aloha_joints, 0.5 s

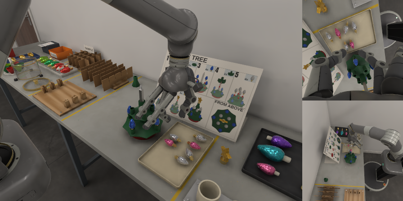R joints -28 41 -58 103 13 73 137, 554 -157 164, -9 -5 -99, -94 33 7, 36, tips 0 -31 176, 30 125 157, 0 29 178, -30 124 157. Torso joints 744. Base. Camera 127 -452 571, 60 57 -56, 68 -73 -2
[-0.484, 0.711, -1.018, 1.790, 0.228, 1.267, 2.384, 0.24, 0.000, -0.031, 0.176, 0.030, 0.125, 0.157, 0.000, 0.029, 0.178, -0.030, 0.124, 0.157, 0.744, 0.000, 0.000, 0.000]

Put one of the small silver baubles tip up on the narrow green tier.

[-0.312, 0.933, -0.977, 1.721, 0.409, 1.183, 2.478, 0.24, 0.000, -0.031, 0.176, 0.030, 0.126, 0.156, 0.000, 0.028, 0.178, -0.030, 0.125, 0.157, 0.744, 0.000, 0.000, 0.000]
